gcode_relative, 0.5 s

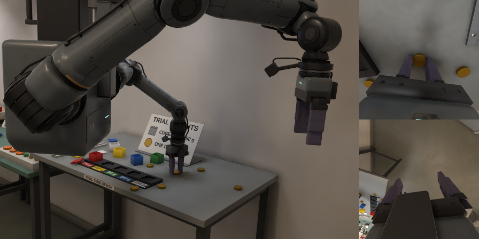R 590 -152 419, 0 0 -100, 0 -100 0, 94. L 254 667 18, 0 0 -100, 81 59 0, 35. Base. Camera 363 -933 595, -6 98 -20, 100 7 5

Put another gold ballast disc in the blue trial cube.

T2 G91 G1 X-2.0 Y0.9 Z19.9 A0.0 B0.0 C0.0 S0.2
